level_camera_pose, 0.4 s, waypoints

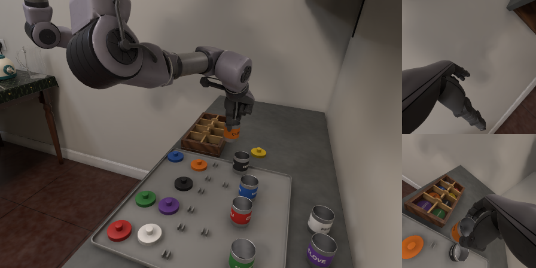R 116 345 729, 1 100 0, 38 0 93, 42, tips 15 18 124, 23 75 125, 5 75 125, -12 43 55, -28 40 51. L -298 372 1299, -31 89 33, -50 14 -85, 96, tips 15 12 123, 26 -105 124, 5 -106 125, -16 -106 122, -40 -102 103. Base. Camera 503, 2 47 88, 100 -5 0
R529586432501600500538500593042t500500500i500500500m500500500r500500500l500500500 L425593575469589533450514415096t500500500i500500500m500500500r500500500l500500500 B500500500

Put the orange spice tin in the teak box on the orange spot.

R515584458500600500493500600027t502521495i499489498m500489497
